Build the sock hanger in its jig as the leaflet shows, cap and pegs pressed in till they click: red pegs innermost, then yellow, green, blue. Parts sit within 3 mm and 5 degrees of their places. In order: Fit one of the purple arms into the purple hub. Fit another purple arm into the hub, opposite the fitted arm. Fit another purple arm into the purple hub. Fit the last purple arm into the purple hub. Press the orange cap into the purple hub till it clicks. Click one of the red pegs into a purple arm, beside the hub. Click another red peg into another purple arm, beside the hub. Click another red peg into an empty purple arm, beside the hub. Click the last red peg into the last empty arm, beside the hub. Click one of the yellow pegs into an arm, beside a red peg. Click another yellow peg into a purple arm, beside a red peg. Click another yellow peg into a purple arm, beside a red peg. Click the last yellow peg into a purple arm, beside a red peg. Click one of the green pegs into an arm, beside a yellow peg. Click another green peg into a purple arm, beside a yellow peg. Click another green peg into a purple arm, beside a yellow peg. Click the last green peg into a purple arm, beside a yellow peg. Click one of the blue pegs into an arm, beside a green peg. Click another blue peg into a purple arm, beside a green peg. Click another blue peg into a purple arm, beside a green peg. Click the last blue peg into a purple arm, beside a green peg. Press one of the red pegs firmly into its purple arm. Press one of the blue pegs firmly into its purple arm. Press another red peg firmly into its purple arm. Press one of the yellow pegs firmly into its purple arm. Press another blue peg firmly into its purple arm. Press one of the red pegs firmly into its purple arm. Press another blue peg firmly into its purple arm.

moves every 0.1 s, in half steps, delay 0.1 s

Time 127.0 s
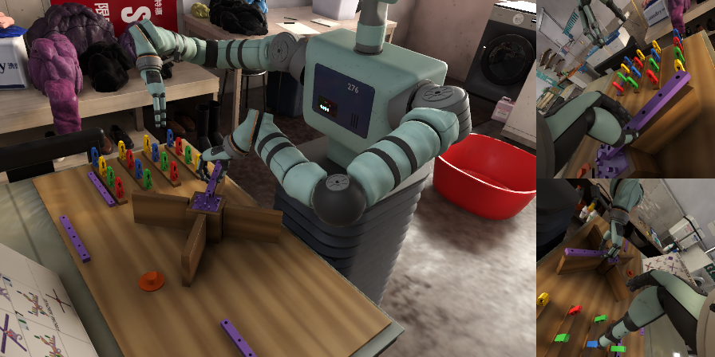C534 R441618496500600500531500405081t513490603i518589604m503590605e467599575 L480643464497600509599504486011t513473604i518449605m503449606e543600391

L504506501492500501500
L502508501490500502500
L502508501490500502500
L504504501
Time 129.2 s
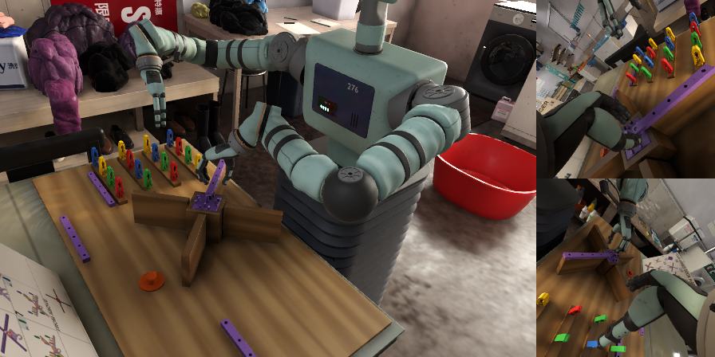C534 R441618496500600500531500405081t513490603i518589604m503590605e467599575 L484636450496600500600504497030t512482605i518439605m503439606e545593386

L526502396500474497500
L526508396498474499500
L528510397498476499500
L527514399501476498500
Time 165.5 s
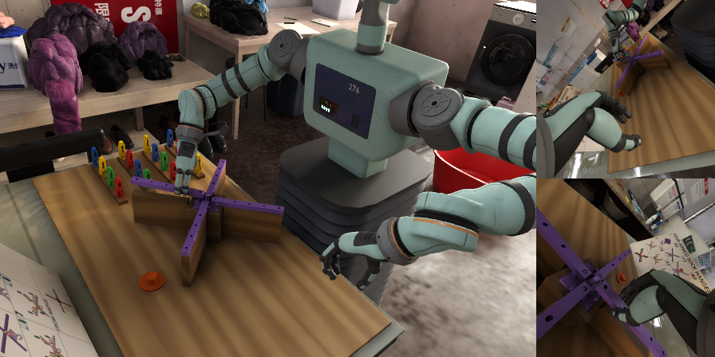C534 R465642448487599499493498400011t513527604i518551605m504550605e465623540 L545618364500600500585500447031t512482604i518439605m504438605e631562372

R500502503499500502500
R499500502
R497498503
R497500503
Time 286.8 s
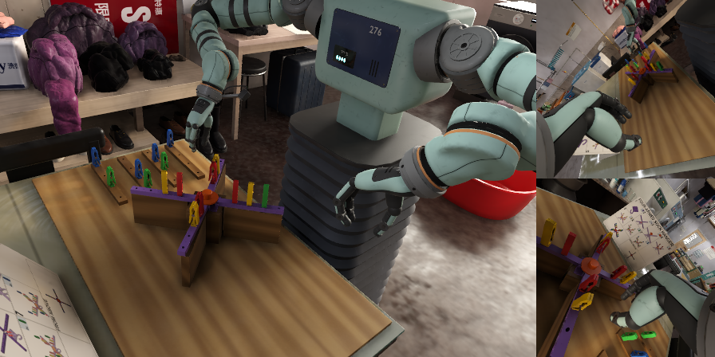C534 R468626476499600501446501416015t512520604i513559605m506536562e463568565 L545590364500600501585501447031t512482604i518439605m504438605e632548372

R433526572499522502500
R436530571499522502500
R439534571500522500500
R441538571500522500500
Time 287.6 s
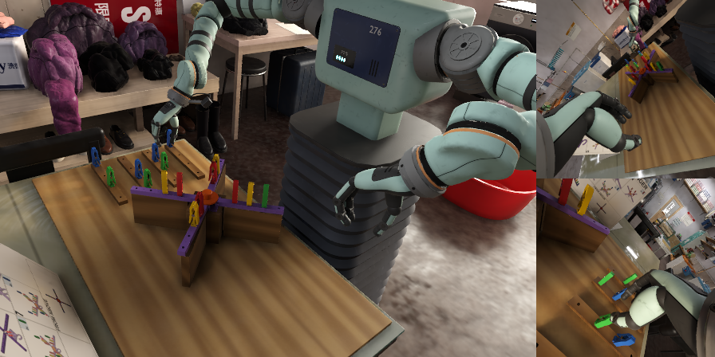C534 R441644505500600500423500436015t512520604i513559605m506536562e472560582 L545590364500600501585501447031t512482604i518439605m504438605e632548372

R493524515
R499512504
R502506501
hold
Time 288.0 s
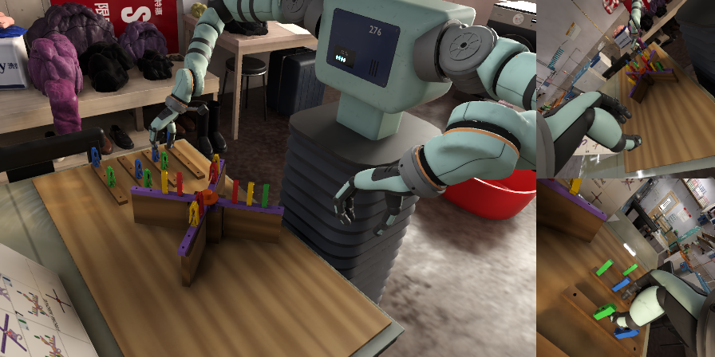C534 R439649508500600499421500439015t512520604i513559605m506536562e473564583 L545590364500600501585500447031t512482604i518439605m504438605e632548372

hold
R502498501
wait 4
R503496500
hold
hold
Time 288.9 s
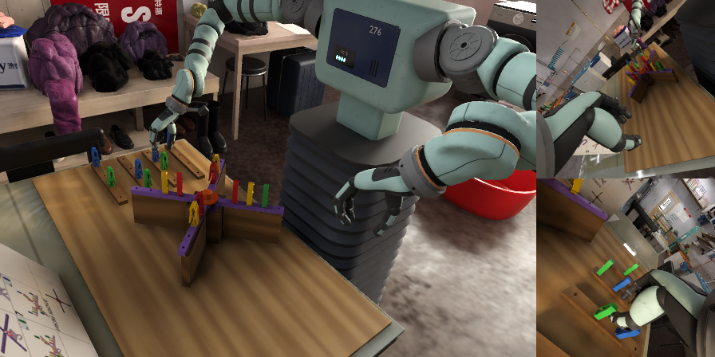C534 R439650508500600500421500439015t512520604i513559605m506536562e473565583 L545590364500600501585500447031t512482604i518439605m504438605e632548372

hold
R503506500
R503516500
R501522498
R501522498t501503500i500498500
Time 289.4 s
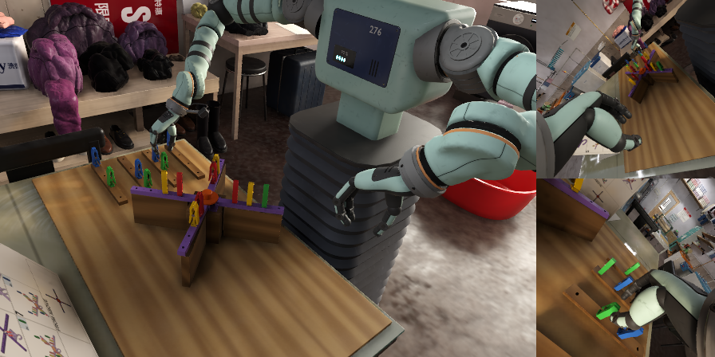C534 R439652508500600500421500439015t512520604i513559605m506536562e473566582 L545590364500600501585501447031t512482604i518439605m504438605e632548372

R502518501t501505500i500495500
R502512501t500505500
R502506501t500504500i500495500
R502502501t500504500i500495500
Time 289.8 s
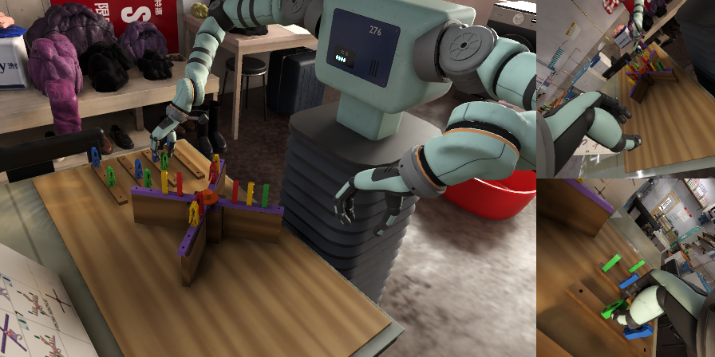C534 R439656507500600500421500439009t513524604i513555605m506536562e474570581 L545590364500600501585501447031t512482604i518439605m504438605e632548372

R502500501t500504500i500495500
Rt500502499i500498499
Rt500506498i501494498m500500499
Rt501510497i502491497m500500497
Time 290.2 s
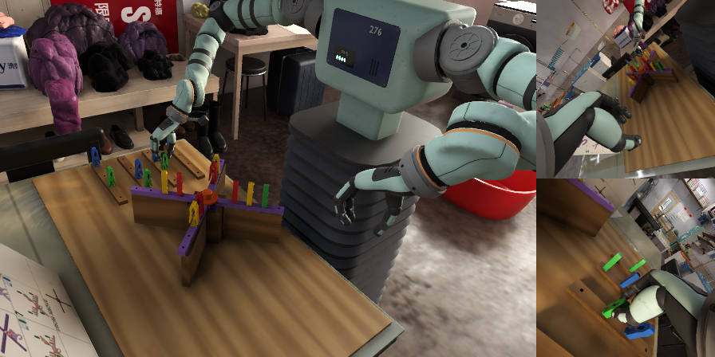C534 R439657508500600500421500439006t513525605i513552606m506536562e474571581 L545590364500600501585501447031t512482604i518439605m504438605e632548372

R502496501
R502486501m500500497
R503474500t501508498m500500497
R508458488i500492498
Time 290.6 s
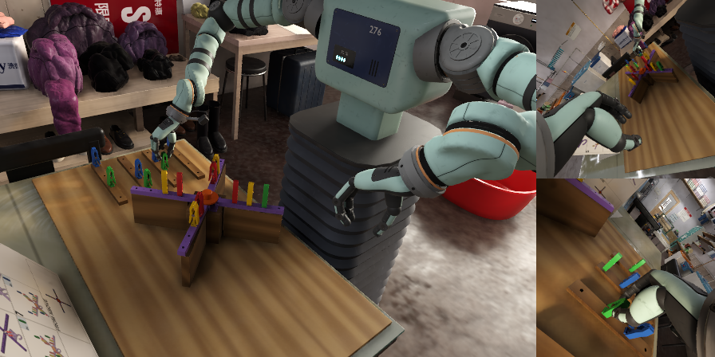C534 R439656508500600500421500439005t513526604i514552605m506537559e474570581 L544590364500600501585500447031t512482604i518439605m504438605e632548372

R515444473500496500500t500507498i500493498m500500497
R528438453500486500500
R539440439500472500500m500500498
R545448439500458500500t501507498m500501498
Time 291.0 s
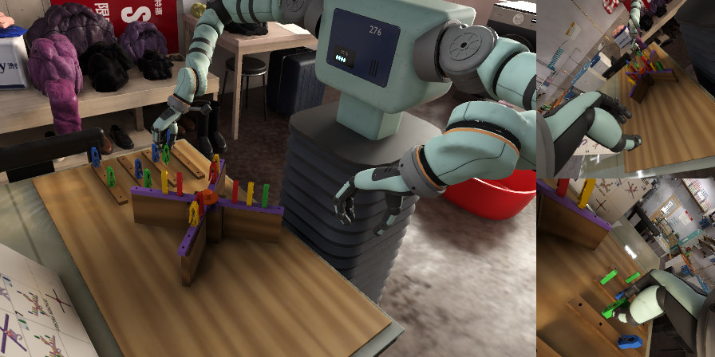C534 R443645501500600500424499435005t513526604i513552605m506537555e472565581 L545590364500600501585500447031t512482604i518439605m504438605e632548372

R547456448500448500500
R545464460500444500500
R540472469498442499500
R537476476498442499500
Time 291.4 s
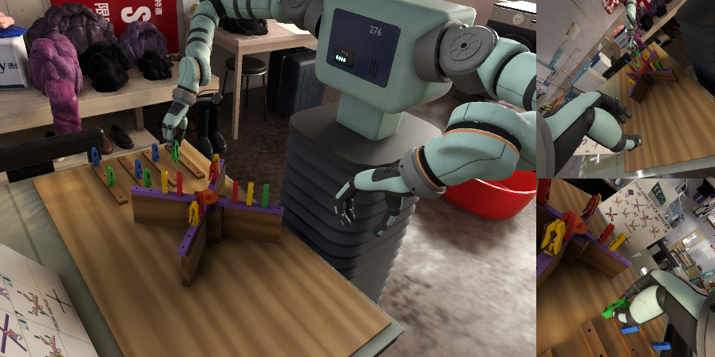C534 R453635489499600500453500412006t513526604i513552605m506538553e468559577 L545590364500600501585500447031t512482604i518439605m504438605e632548372

R534480482498442499500
R534484485498442499500
R533484486500442500500
R530486489500442500500
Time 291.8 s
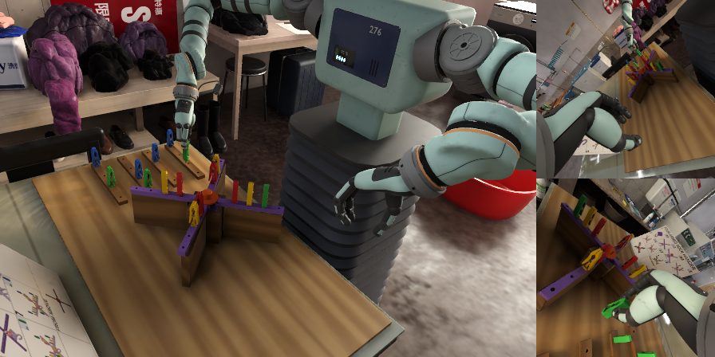C534 R461631485499600499496499400006t513526604i513552605m506538553e464552572 L545590364500600501585500447031t512482604i518439605m504438605e632548372

R529488491500442497500
R531488492500442497500
R529490494498442499500
R528492495500442500500
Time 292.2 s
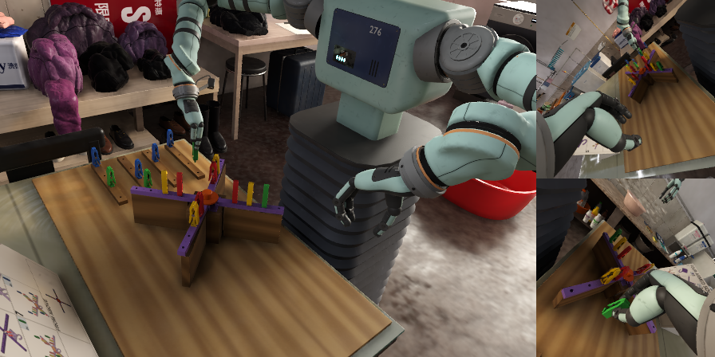C534 R467629482500600499539499408006t513526604i513552605m506538553e462551567 L545590364500600501585501447031t512482604i518439605m504438605e632548372

R530492496500442500500
R528492498501442498500
R528494498501444498500
R528496498500444500500e488512458
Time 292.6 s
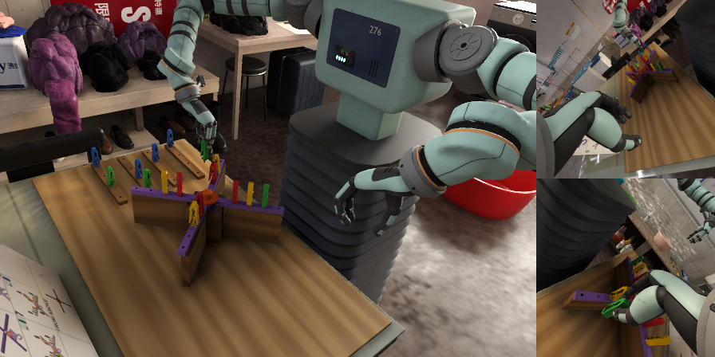C534 R474628481500600499576499435006t513526604i513552605m506538553e460555561 L545590364500600501585500447031t512482604i518439605m504438605e632548372

R526498501500444500500e488506455
R524500502500446500500
R521502503500454500500
R517504502500468500500
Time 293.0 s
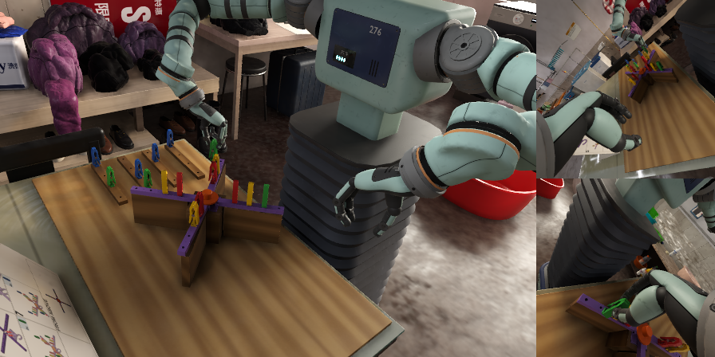C534 R479628481501600499596499473006t513526604i513552605m506538553e457557552 L545590364500600501585500447031t512482604i518439605m504438605e632548372

R510504501501480498500
R506504502503490500500
R502502504502496501500
R500500503
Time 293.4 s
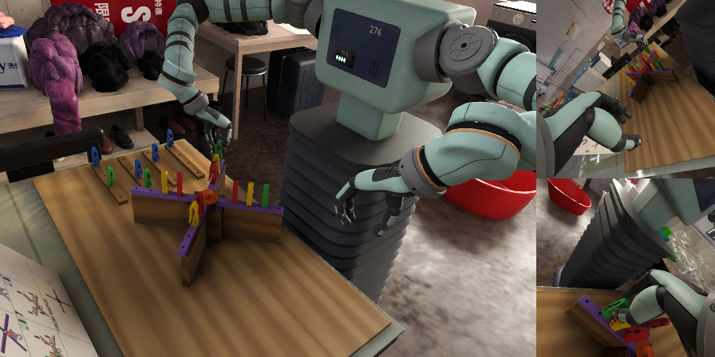C534 R482629481502600500600498490006t513526604i513552605m506538553e457559547 L545590364500600501585501447031t512482604i518439605m504438605e632548372

R502500501
hold
hold
R502502501498500499500
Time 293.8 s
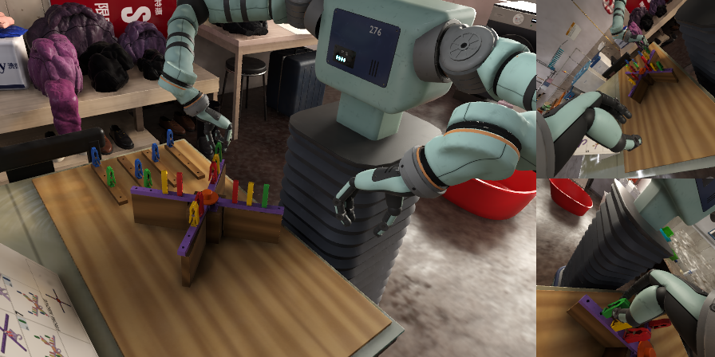C534 R482630481501600500600499491006t513526604i513552605m506538553e457559547 L545590364500600501585501447031t512482604i518439605m504438605e632548372

R502506501498500496500
R500506503
R502504504
R503504503
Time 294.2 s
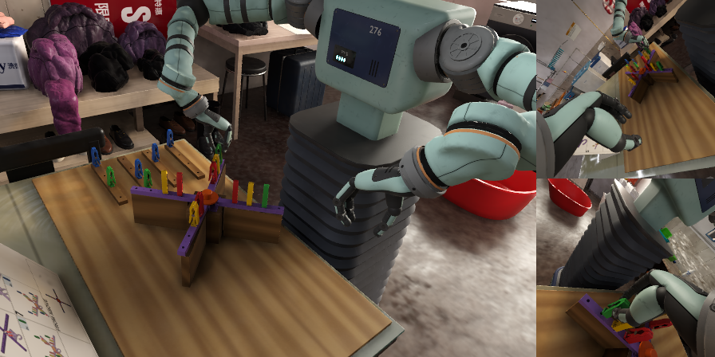C534 R482631481503600500600497491006t513526604i513552605m506538553e457561547 L545590364500600501585501447031t512482604i518439605m504438605e632548372

R502502501
hold
R500500503
hold
hold
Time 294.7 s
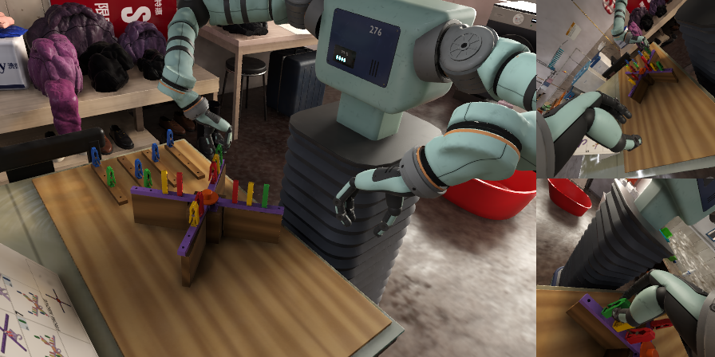C534 R482632481503600500600497491006t513526604i513552605m506538553e457561547 L545590364500600501585501447031t512482604i518439605m504438605e632548372

R500500503t500509498i501491497m500500501
R500502503498500499500t501517494i503483493
R499506504497500497500t503526489i505475488
R499508504497500497500t503527488i505475487
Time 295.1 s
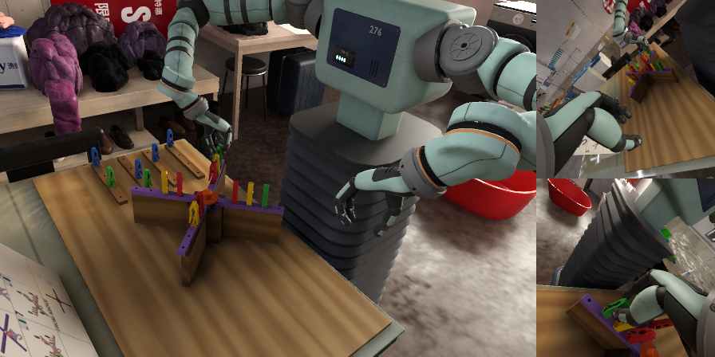C534 R482632481504600499600496491005t513527604i513551605m506538554e457561547 L545590364500600501585501447031t512482604i518439605m504438605e632548372

R500510503i505474487m500500499
R500514503
R500516503
R499516504
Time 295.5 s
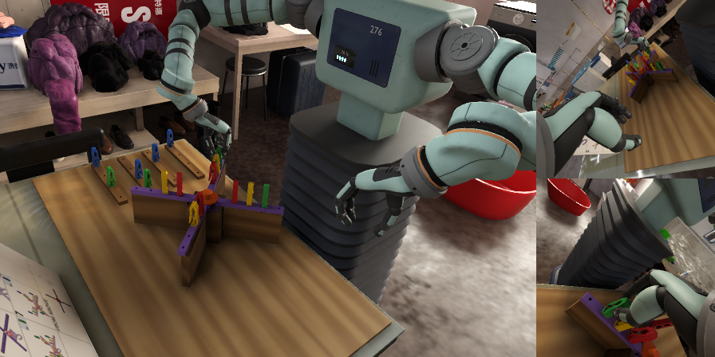C534 R482634481505600498599495491004t512528604i514551605m506538553e457562547 L545590364500600501585501447031t512482604i518439605m504438605e632548372

hold
hold
R500508503
R503504503500502500500
R505500504500504500500
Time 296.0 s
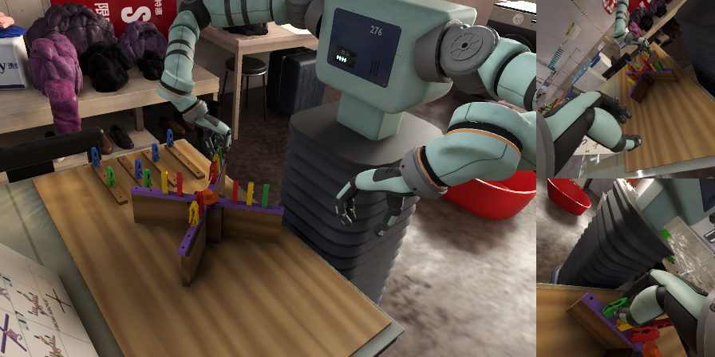C534 R482634481505600498599495491004t512528604i514551605m506538553e457563547 L545590364500600501585501447031t512482604i518439605m504438605e632548372

R506498502500504500500
R506498502500504500500t504520492i503480491
Rt501507498i501493498
Rt500499500i499500500
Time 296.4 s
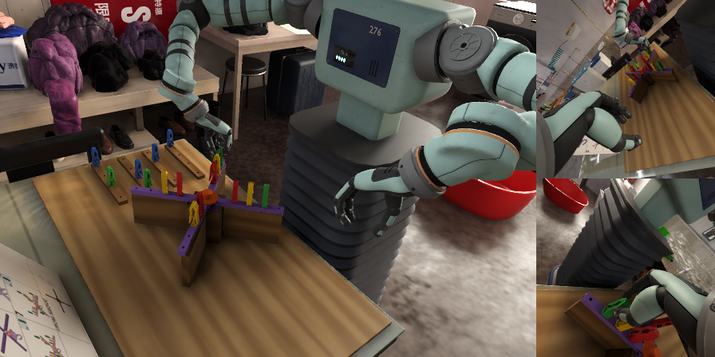C534 R482634481504600498599495488004t512527604i514551605m506538553e458563548 L544590364500600501585501447031t512482604i518439605m504438605e632548372

R503498503t499499500i499501500
Rt500499500i500502500
Rt500498500i500502500
Rt500495500i499505500m500500501
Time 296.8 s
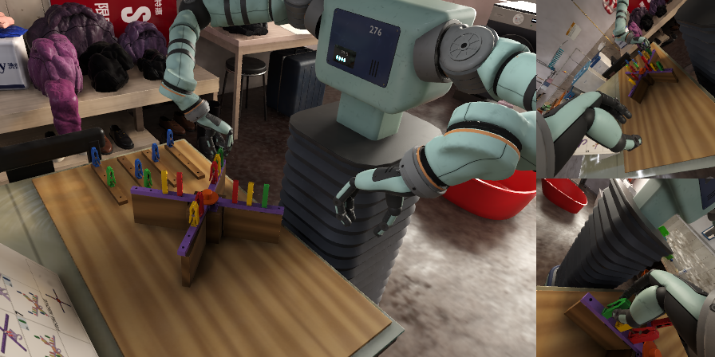C534 R483634481504600498599495488008t512525604i514553605m506538553e458563548 L545590364500600501585501447031t512482604i518439605m504438605e632548372

Rt500495500i499505500m500499504
Rm500499506
Rt501499500m500499506
Rm499500505
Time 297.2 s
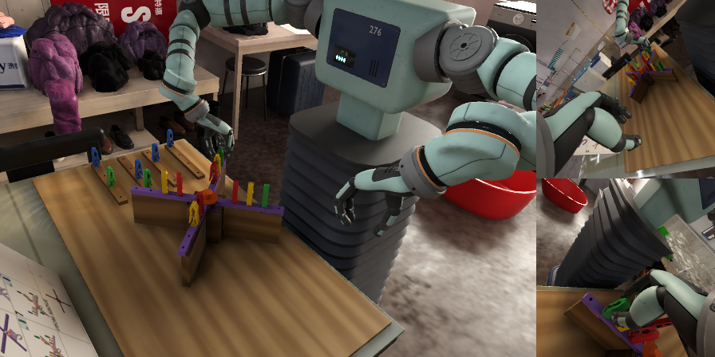C534 R483634481505600498599495488015t512520604i513558605m506537557e458563548 L545590364500600501585501447031t512482604i518439605m504438605e632548372

hold
R502494501
R502480501m500500501
R499466502500504500500
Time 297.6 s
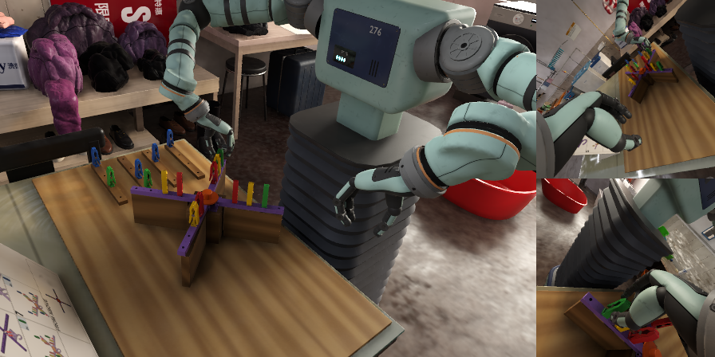C534 R483634481505600498599495488015t513520604i513559605m505536562e458563548 L545590364500600501585501447031t512482604i518439605m504438605e632548372

R487456502500514500500
R472452505500526500500
R454460505500540500500
R442474503500552500500e507472538
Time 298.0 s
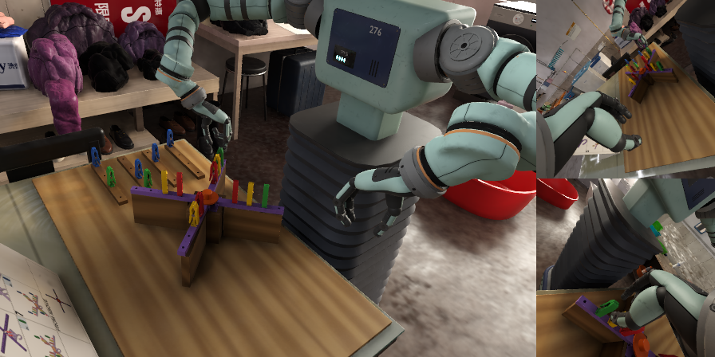C534 R480625481504600497597495477015t513520604i513559605m505536562e457557553 L545590364500600501585501447031t512482604i518439605m504438605e632548372

R438486505500558500500e508476536
R438494505502558501500
R438500505502558501500
R436504503500558503500
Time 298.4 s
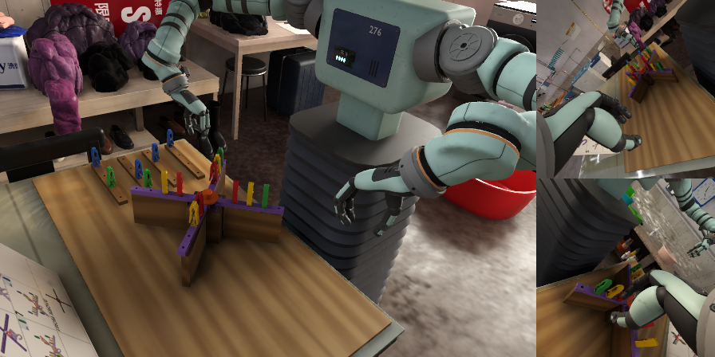C534 R466622481503600497579496439015t513520604i513559605m505536562e459552561 L545590364500600501585501447031t512482604i518439605m504438605e632548372

R438506505500558503500
R438508505500558500500
R438512505500558500500
R439514503502558501500e500492500
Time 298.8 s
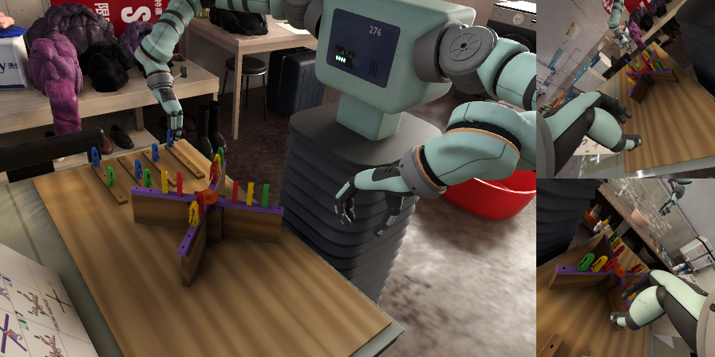C534 R451623482501600497544497410015t513520604i513559605m505536562e461551565 L545590364500600501585501447031t512482604i518439605m504438605e632548372

R439516503502558501500e498488496
R439518503502556501500e495490488
R438522502502558501500e493490483
R438524502500558503500e489484472
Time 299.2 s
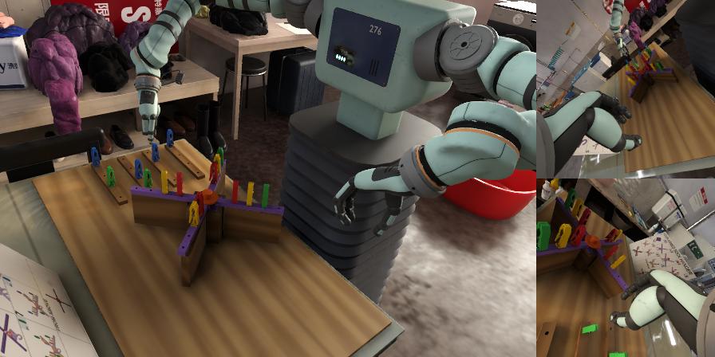C534 R437627482500600498501498400015t513520604i513559605m505536562e461549565 L545590364500600501585500447031t512482604i518439605m504438605e632548372

R436526503502558501500e486486461
R436528503502558501500e486500459
R438534502502558501500
R438538502502558501500
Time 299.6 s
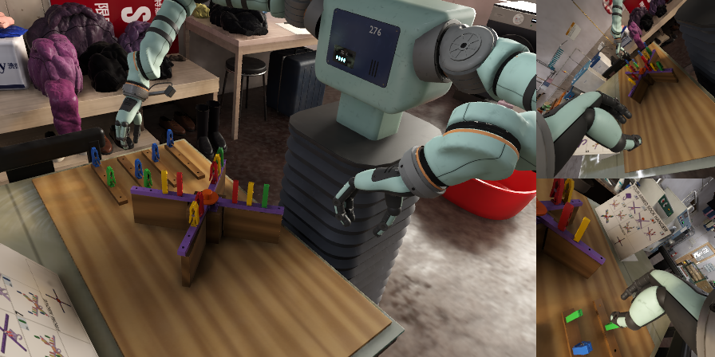C534 R423634483500600499457499410015t513520604i513559605m505536562e458547558 L545590364500600501585500447031t512482604i518439605m504438605e632548372

R442548503502554501500
R449554504500546503500
R468546504500530503500
R487530502500514503500
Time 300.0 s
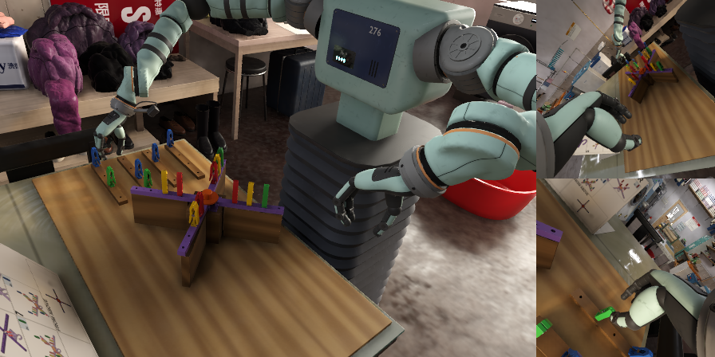C534 R410644483501600500425500434015t513520604i513559605m505536562e457558551 L545590364500600501585500447031t512482604i518439605m504438605e632548372

R497516500
R502508501502502501500
hold
R502500501
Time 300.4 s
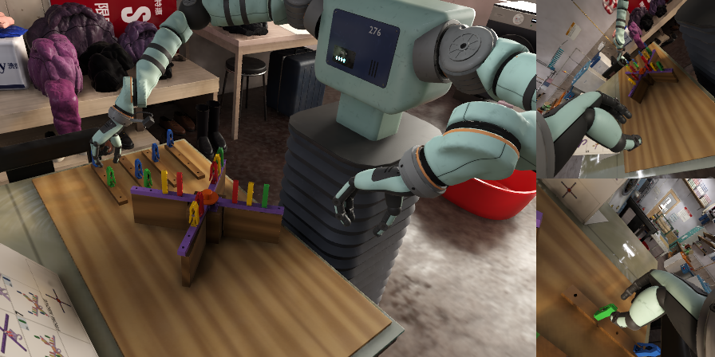C534 R408649483500600500421500439015t513520604i513559605m505536562e458563549 L545590364500600501585501447031t512482604i518439605m504438605e632548372

hold
hold
hold
R502506501
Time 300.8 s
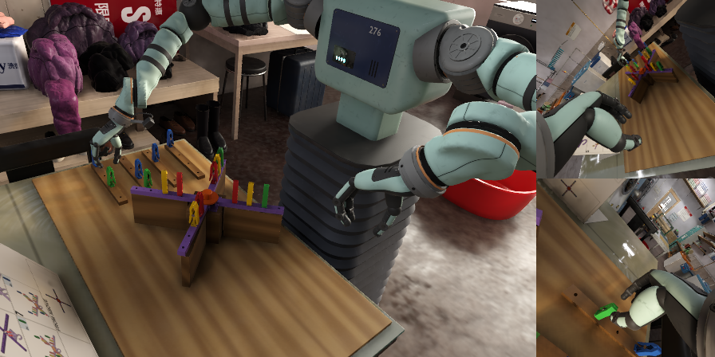C534 R408650483500600500421500439015t513520604i513559605m505536562e458563549 L545590364500600501585500447031t512482604i518439605m504438605e632548372

R502516501
R502520501
R502522501t500502500i500497500
R502520501t500504500i500495500
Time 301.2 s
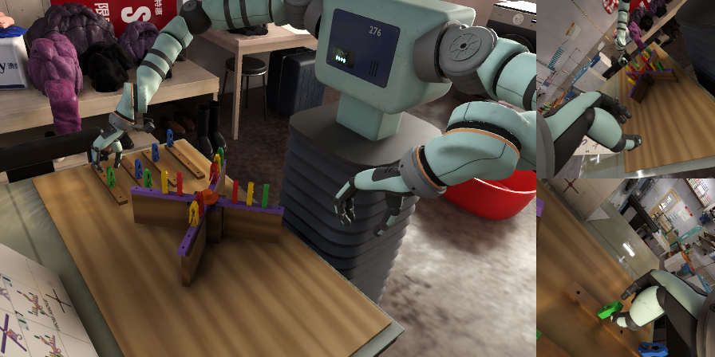C534 R408654483500600500421500439015t513520604i513559605m505536562e458566548 L545590364500600501585501447031t512482604i518439605m504438605e632548372

R502514501i500495500
R500506503t500504500i500494500
R502502501t500503500i500494500
Rt500503500i500494500
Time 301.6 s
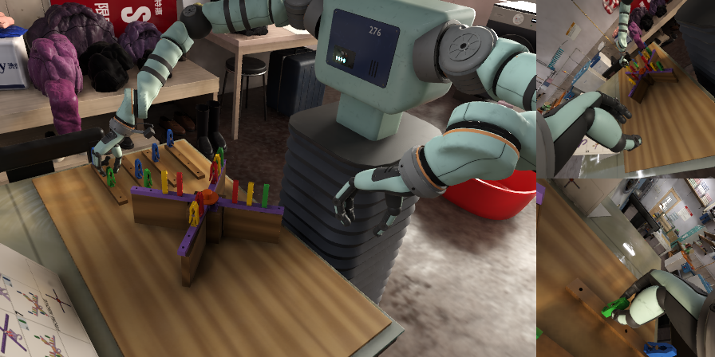C534 R408657483500600500421500439008t513524604i513553606m505536562e459568547 L545590364500600501585501447031t512482604i518439605m504438605e632548372

Rt500501500i500497499
Rt500506498i501494497m500500499
Rt501510497i502490496m500500497
R502496501
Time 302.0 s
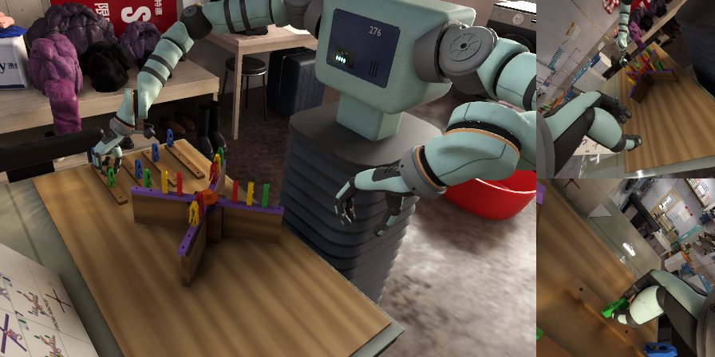C534 R408657483500600500421500439006t513524604i513550605m505537562e459569546 L545590364500600501585501447031t512482604i518439605m504438605e632548372

R503486503t501508498i501492498m500500497
R504474501500498500500t501507498i501493498m500500497
R512454492500492500500
R524438481500486500500t501506499i501494498m500500497
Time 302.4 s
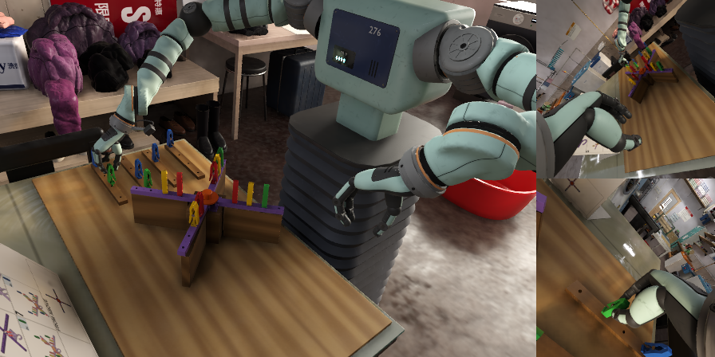C534 R408653483500600500422500438006t513525604i513550605m505537558e458567548 L545590364500600501585500447031t512482604i518439605m504438605e632548372

R544432464500474500500
R559432450500464500500m500500498e491448495
R567438441498458499500m500500498e492450485
R571444437498456499500e493458478
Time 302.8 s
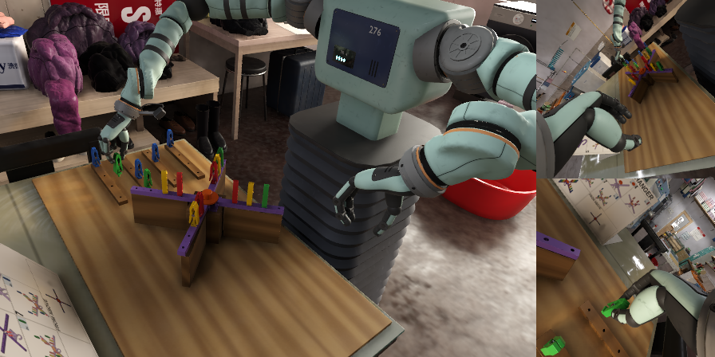C534 R418639474499600500437499422006t513524604i513550605m505537555e457557550 L545589364500600501585500447031t512482604i518439605m504438605e632548372

R575450435500454500500
R577458435501454498500i500495498m500501499
R575468435500454497500
R571476440498456499500
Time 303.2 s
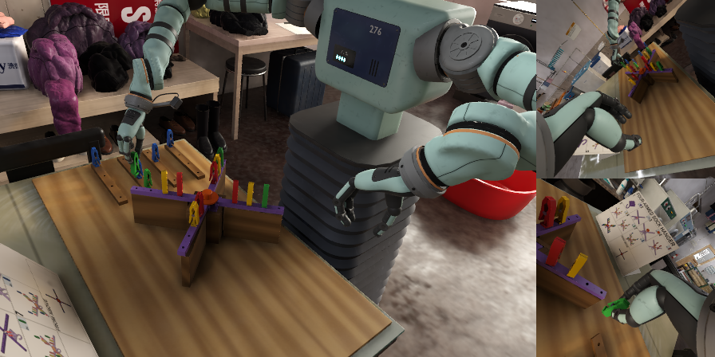C534 R434630459499600500467500406007t513525604i513551605m505537554e455549544 L545590364500600501585500447031t512482604i518439605m504438605e632548372

R554490456500468500500t500506498
R532502475500480500500
R515506489498490499500
R506506500
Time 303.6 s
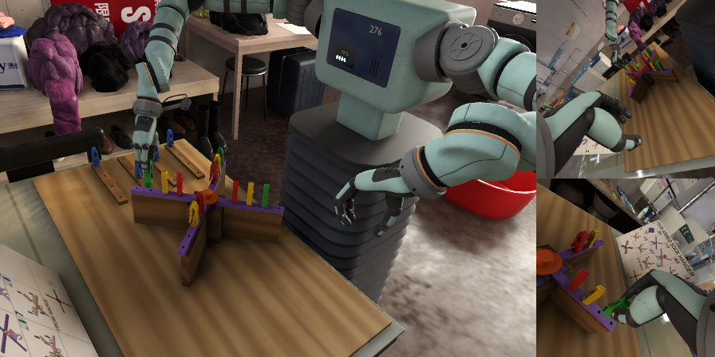C534 R444629450499600500488500401007t513525604i513551605m505538553e455548537 L545590364500600501585501447031t512482604i518439605m504438605e632548372

R503502503
hold
R502498501
hold
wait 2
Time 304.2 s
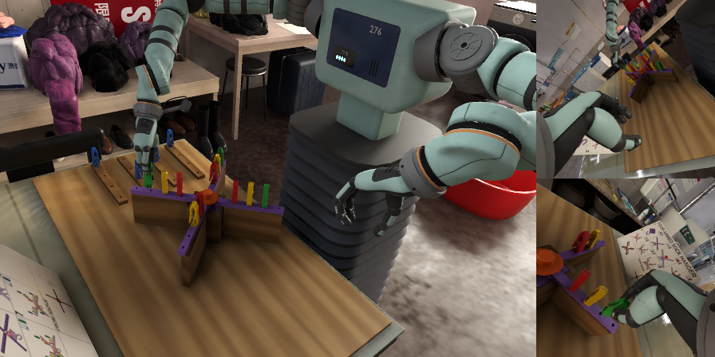C534 R444630450500600500488500401007t513525604i513551605m505538553e455549536 L545590364500600501585501447031t512482604i518439605m504438605e632548372

R503502503502502501500
R503506503503502503500
R502506501502502501500
R502504501
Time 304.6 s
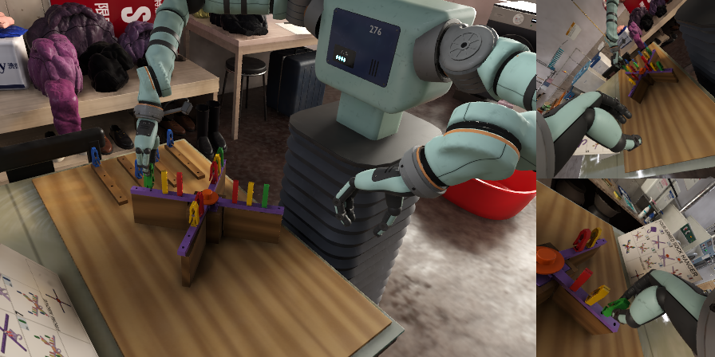C534 R444631450499600501487501401007t513525604i513551605m505538553e455549535 L545590364500600501585501447031t512482604i518439605m504438605e632548372

R500502503
R500502503
hold
hold
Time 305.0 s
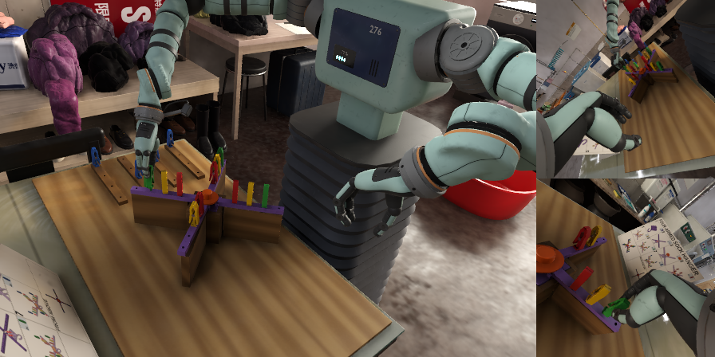C534 R444632450499600501487501401007t513525604i513551605m505538553e455550535 L545590364500600501585501447031t512482604i518439605m504438605e632548372

hold
hold
hold
R502500504
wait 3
